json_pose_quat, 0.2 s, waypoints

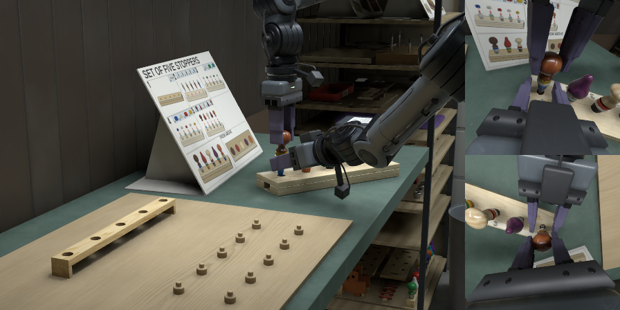R 545 -20 118, -1 0 -100, 38 93 0, 36. L 536 -10 64, 70 -61 -36, -66 -75 0, 43. Base. Camera 370 1478 439, 18 -96 -23, -98 -18 -1
{"right": {"position": [0.545, -0.020, 0.118], "rotation": [0.004, -0.191, -0.982, -0.001], "gripper": 0.036}, "left": {"position": [0.536, -0.010, 0.064], "rotation": [0.200, 0.771, -0.289, 0.531], "gripper": 0.043}, "base": [0.000, 0.000, 0.000]}

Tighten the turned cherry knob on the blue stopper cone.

{"right": {"position": [0.545, -0.019, 0.118], "gripper": 0.000}, "left": {"position": [0.517, 0.007, 0.064], "rotation": [0.199, 0.771, -0.289, 0.531]}}
